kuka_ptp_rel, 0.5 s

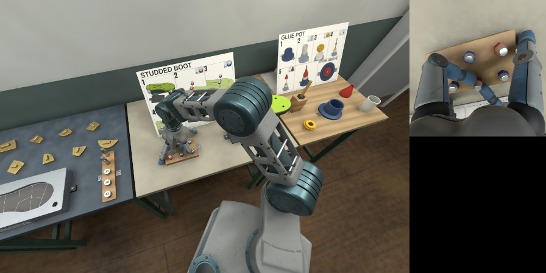R joints -12 -68 39 91 0 50 7, 297 463 808, 0 0 -100, 28 96 0, 14, tips 0 -16 127, 109 0 150, 0 17 127, -110 0 150. Torso joints 535. Base. Head 25 57. Camera 3 193 1493, 49 23 -84, 43 -90 0

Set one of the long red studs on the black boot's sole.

PTP_REL {A1 -0.03, A2 0.55, A3 -6.63, A4 -0.69, A5 -0.04, A6 7.23, A7 -2.97}
GRIP(0.0)
SET_index({index_x 2.6, index_y 0.0, index_z -2.1})
SET_ring({ring_x -2.7, ring_y 0.0, ring_z -2.2})
